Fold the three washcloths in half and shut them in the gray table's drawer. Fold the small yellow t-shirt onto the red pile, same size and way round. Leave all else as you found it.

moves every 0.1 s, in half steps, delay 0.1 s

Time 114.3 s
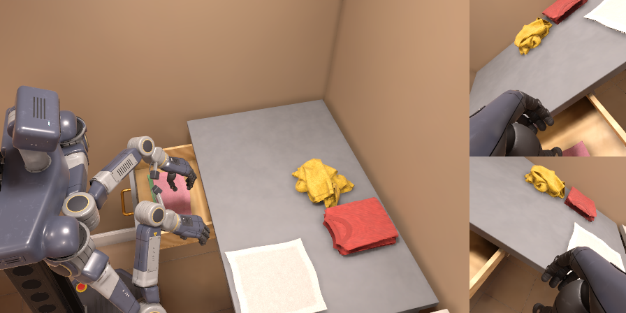C547 R466824457498599510597500524032t515523625i521571626m504570625r487571622l472573609e439828391 L454824508501600495403500477032t515477625i521430625m504430625r487429622l473427609e392771440

B501448500
B500455500
B500464500
R497498503 B500474500
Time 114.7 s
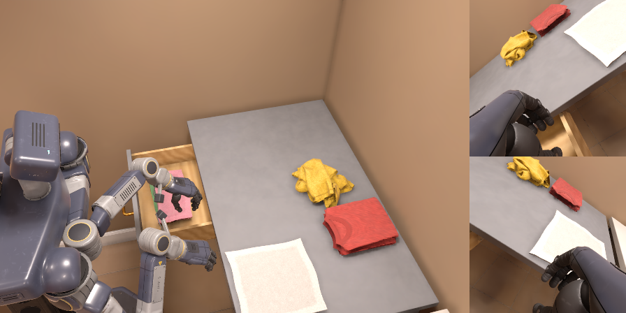C547 R472824437498599510597500524032t515523625i521571626m504570625r487571622l472573609e444828371 L460824488501600495403500477032t515477625i521430625m504430625r487429622l473427609e397771421

B500484500
hold
hold
R502498501 L502500501 B500500500
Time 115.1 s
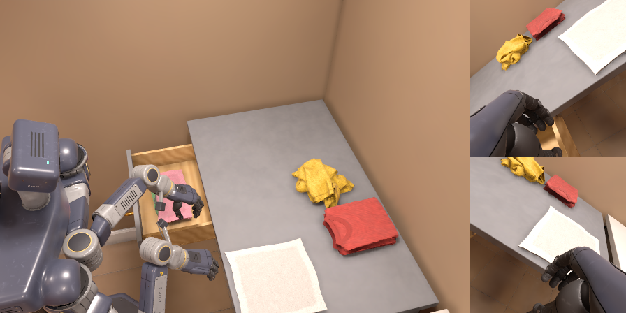C547 R473824434498599510597500524032t515523625i521571626m504570625r487571622l472573609e445828367 L460824485501600495403500476032t515477625i521430625m504430625r487429622l473427609e399771417

R528498488 L528498488
R555500472 L555498472
R568500469 L566498469
R569500472 L568498475e519500507
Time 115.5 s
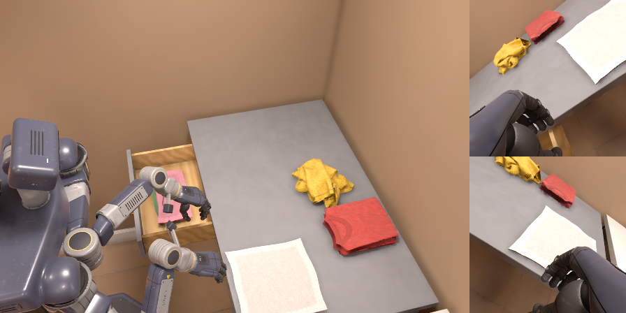C547 R483824429497599510597500524032t515523625i521571626m504570625r487571622l472573609e444827364 L471824480501600495403500477032t515477625i521430625m504430625r487429622l473427609e400772417

R568498475 L566498475e521500509
R566498475 L566500475e524502512
R563500474 L565500473499500498500e527504513
R565502473 L565502473e527504513
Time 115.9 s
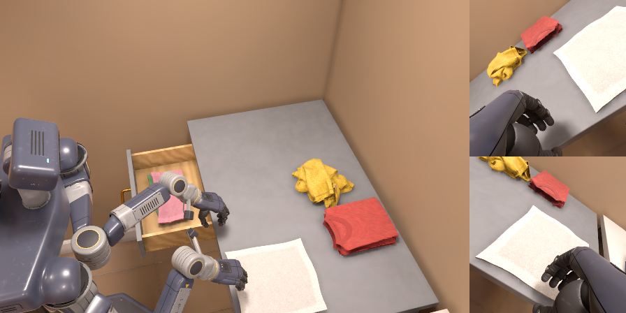C547 R500824422497599510597500524032t515523625i521571626m504570625r487571622l472573609e445825360 L488825474501600495403499477032t515477625i521430625m504430625r487429622l473427609e405772419

R564502476 L564502476e529506515
R562506476 L562506476e527508513
R559508475 L560508477
R558510476 L559510475
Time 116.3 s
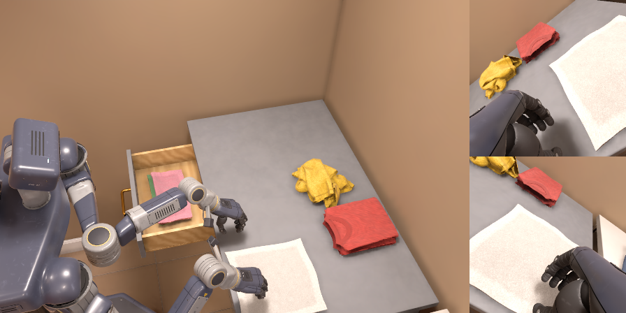C547 R512826417497599510597500524032t515523625i521571626m504570625r487571622l472573609e447822358 L500826469501600495403499477032t515477625i521430625m504430625r487429622l473427609e411773423

R558508476 L562510476
R558510478 L560510477
R558510478 L560510477e534510526
R558508478 L560508477e537508529
